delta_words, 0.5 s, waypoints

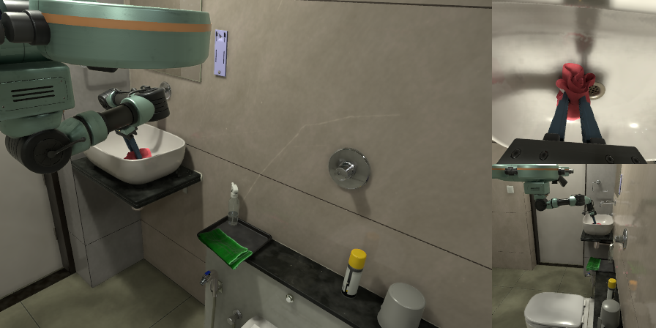R -383 523 1162, 22 94 26, -77 0 63, 18. Camera 1293, 3 42 91, 100 -7 0

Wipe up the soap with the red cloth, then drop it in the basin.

R up 1 tipaway 0 open 37
